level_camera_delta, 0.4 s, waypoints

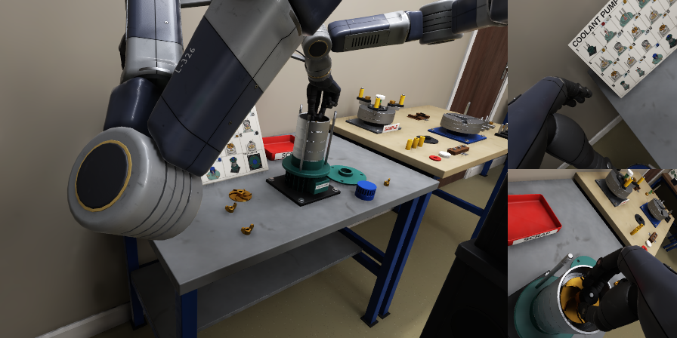R 196 254 906, 0 100 0, 55 0 83, 19, tips 15 30 124, 24 63 125, 6 64 125, -10 40 65, -21 39 59. L -165 156 590, 0 100 0, 41 0 -91, 96, tips 15 12 123, 21 -106 124, 4 -106 125, -13 -107 122, -28 -104 102. Base. Camera 491, 4 43 90, 100 -8 0

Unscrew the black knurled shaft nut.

R501500499500400500483t503532487i497484494m499486494r500500496l501500497 L501500500500500500500 B500500500
